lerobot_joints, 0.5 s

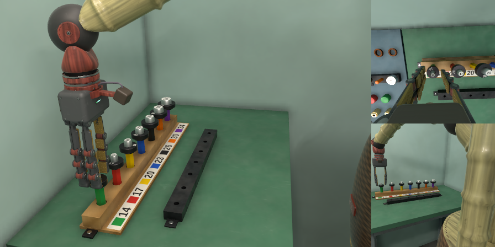R joints -20 45 14 56 0 65 20, 752 269 914, 0 0 -100, 0 -100 0, 44. Torso joints 166. Camera 419 789 1268, 24 -88 -40, -97 -25 -3
{"j1.pos": -20.4, "j2.pos": 44.9, "j3.pos": 14.0, "j4.pos": 56.3, "j5.pos": 0.2, "j6.pos": 64.6, "j7.pos": 20.2, "grip.pos": 34, "t1.pos": 166.3}

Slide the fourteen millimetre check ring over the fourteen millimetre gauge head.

{"j1.pos": -22.3, "j2.pos": 31.3, "j3.pos": 16.5, "j4.pos": 67.6, "j5.pos": 0.1, "j6.pos": 64.1, "j7.pos": 22.1, "grip.pos": 64, "t1.pos": 166.4}
